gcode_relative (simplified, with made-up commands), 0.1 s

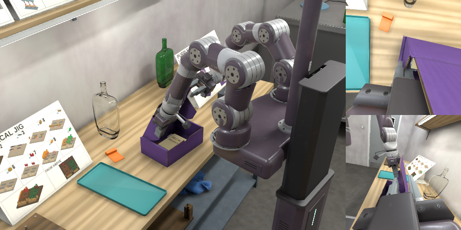R 447 -66 1027, -1 100 -1, 89 1 45, 28. L 427 149 927, 39 0 -92, 3 -100 1, 6. Base. Camera -549 1127 1882, 57 -62 -53, -74 -67 -1

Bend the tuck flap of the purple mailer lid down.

T1 G91 G1 X0.1 Y1.9 Z0.5
T2 G91 G1 X-0.1 Y0.4 Z-0.1 A0.0 B0.0 C0.0 S0.4
